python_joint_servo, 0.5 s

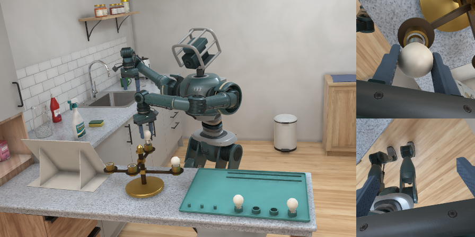R joints 154 55 -115 108 -48 107 -129, 330 -261 438, 0 0 -100, 0 -100 0, 110. L joints 99 12 -87 86 -81 95 155, 449 -11 248, -1 -1 -100, 99 -16 -1, 43. Torso joints 428. Base. Camera 1530 1430 920, -64 -70 -32, -72 69 -9
right.servo_j([2.686, 0.966, -2.013, 1.892, -0.843, 1.867, -2.244])
right.gripper.move(0.110)
left.servo_j([1.731, 0.206, -1.527, 1.499, -1.409, 1.654, 2.710])
left.gripper.move(0.043)
torso.move(0.428)
base.move(0.000, 0.000, 0.000)

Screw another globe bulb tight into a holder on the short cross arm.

left.servo_j([1.703, 0.210, -1.547, 1.512, -1.432, 1.627, 2.714])
left.gripper.move(0.040)
